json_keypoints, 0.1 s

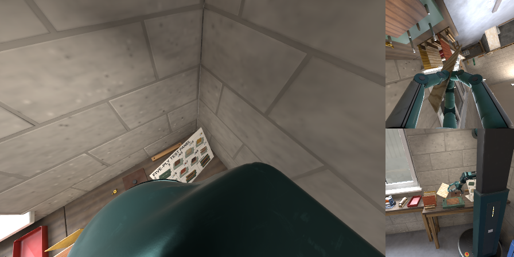R 195 275 219, 26 85 -45, -47 52 71, 0, tips 0 -10 152, 6 3 150, -5 3 151. Base. Camera 83 -47 968, 41 -37 -83, -66 -75 0
{"arm": {"points": [163.4, 172.7, 273.2, 199.2, 269.9, 211.8, 189.8, 280.3, 226.0], "thumb": [0.0, -9.9, 151.7], "index": [5.5, 3.2, 150.2], "middle": [-5.3, 3.1, 151.0]}, "base": [0.0, 0.0, 0.000]}

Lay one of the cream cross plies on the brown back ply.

{"arm": {"points": [154.4, 166.7, 268.3, 203.3, 258.3, 203.9, 192.9, 279.8, 242.7], "thumb": [0.0, 14.5, 135.8], "index": [-20.3, -11.7, 128.3], "middle": [21.5, -12.3, 127.4]}}
